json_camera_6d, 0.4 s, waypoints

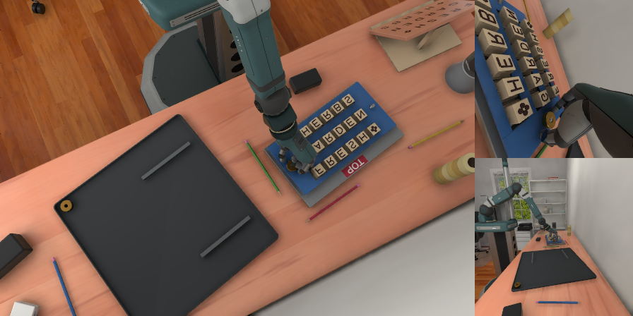R 143 17 1075, -16 46 87, 82 55 -14, 24, tips 15 20 124, 15 74 125, 6 43 74. Base. Camera 1849, 0 -24 -97
{"arm": {"position": [0.143, 0.017, 1.075], "rotation": [0.547, -0.692, 0.472, 0.821, 0.554, -0.140], "gripper": 0.024, "thumb": [0.015, 0.020, 0.124], "index": [0.015, 0.074, 0.125], "middle": [0.006, 0.043, 0.074]}, "base": [0.000, 0.000, 0.000]}

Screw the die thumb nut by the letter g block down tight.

{"arm": {"position": [0.145, 0.018, 1.079], "rotation": [0.550, -0.695, 0.464, 0.817, 0.562, -0.127], "gripper": 0.017, "thumb": [0.016, 0.024, 0.124], "index": [0.016, 0.070, 0.125], "middle": [0.006, 0.044, 0.074]}, "base": [0.001, 0.000, 0.000]}
